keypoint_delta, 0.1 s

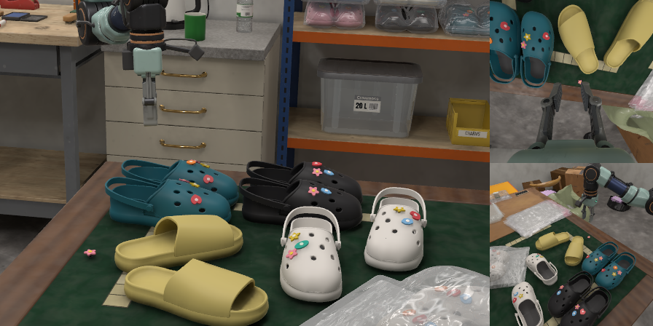R -167 434 1500, 4 100 -5, 10 -6 -99, 34. Camera 705, 1 33 94, 100 -3 0

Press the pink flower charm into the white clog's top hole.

R455500470491500498496500499
